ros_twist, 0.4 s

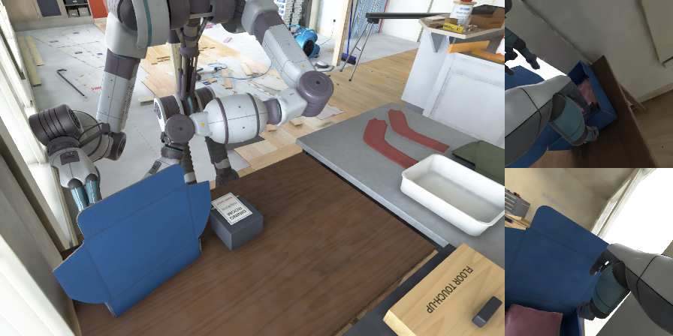R 563 -514 233, 50 0 -87, 86 -10 49, 49, tips 21 11 153, 21 106 155, 9 54 92. L 451 -351 69, 24 6 -97, -21 98 1, 23, tips 21 -28 153, 23 -88 154, 8 -54 93. Base. Camera 1116 -518 736, -63 47 -61, 58 82 3

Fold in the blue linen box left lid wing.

right_twist: {linear: {x: 0.000, y: 0.000, z: 0.000}, angular: {x: 0.00, y: 0.00, z: 0.00}}
right_gripper: {position: 0.049}
right_thumb: {thumb_x: 0.000, thumb_y: 0.000, thumb_z: 0.000}
right_index: {index_x: 0.000, index_y: 0.000, index_z: 0.000}
right_middle: {middle_x: 0.000, middle_y: 0.000, middle_z: 0.000}
left_twist: {linear: {x: -0.001, y: 0.000, z: -0.002}, angular: {x: 0.00, y: 0.00, z: 0.00}}
left_gripper: {position: 0.016}
left_thumb: {thumb_x: 0.000, thumb_y: -0.013, thumb_z: 0.000}
left_index: {index_x: 0.000, index_y: 0.010, index_z: 0.000}
left_middle: {middle_x: 0.000, middle_y: 0.000, middle_z: 0.000}
cmd_vel: {linear: {x: 0.000, y: 0.000}, angular: {z: 0.000}}
